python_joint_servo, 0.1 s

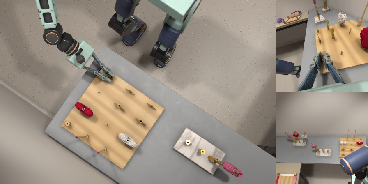R joints 67 81 44 108 -7 39 57, 398 35 798, 0 82 -57, 100 0 0, 10. Torso joints 406. Base. Camera 516 261 2158, -10 -6 -99, -57 82 0
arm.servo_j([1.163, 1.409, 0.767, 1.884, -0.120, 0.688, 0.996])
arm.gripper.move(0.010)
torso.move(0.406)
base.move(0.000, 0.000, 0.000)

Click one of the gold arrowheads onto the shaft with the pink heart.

arm.servo_j([1.172, 1.361, 0.789, 1.920, -0.099, 0.692, 1.011])
arm.gripper.move(0.000)
